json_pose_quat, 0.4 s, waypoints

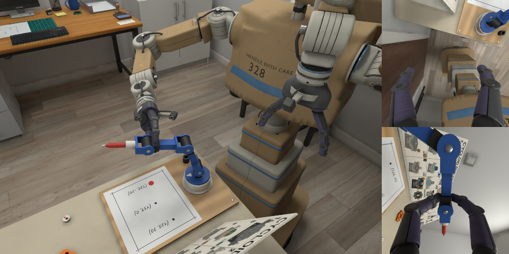R 564 -78 973, 56 83 0, -17 11 98, 13, tips 0 -14 145, 0 15 146. L 368 178 1025, 0 0 -100, 0 -100 0, 126, tips 0 75 146, 0 -74 147. Base. Camera 847 296 1422, -57 -51 -65, -67 74 0
{"right": {"position": [0.564, -0.078, 0.973], "rotation": [0.275, 0.134, 0.694, 0.652], "gripper": 0.013, "thumb": [0.000, -0.014, 0.145], "index": [0.000, 0.015, 0.146]}, "left": {"position": [0.368, 0.178, 1.025], "rotation": [0.000, 1.000, 0.000, -0.001], "gripper": 0.126, "thumb": [0.000, 0.075, 0.146], "index": [0.000, -0.074, 0.147]}, "base": [0.000, 0.000, 0.000]}

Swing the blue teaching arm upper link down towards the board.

{"right": {"position": [0.569, -0.094, 0.945], "rotation": [0.210, 0.263, 0.655, 0.677], "gripper": 0.000, "thumb": [0.000, 0.017, 0.127], "index": [0.000, -0.027, 0.117]}, "left": {"position": [0.369, 0.177, 1.025]}}
